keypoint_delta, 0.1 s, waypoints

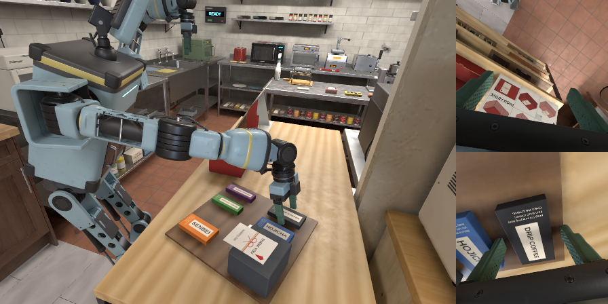R 213 532 606, 20 97 -16, 60 1 80, 82. L -189 130 1286, 0 100 0, -4 0 100, 110. Base. Camera 559, 2 47 88, 100 -4 0

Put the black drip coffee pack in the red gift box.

R500504499522501529479500471 L500500500 B500500500
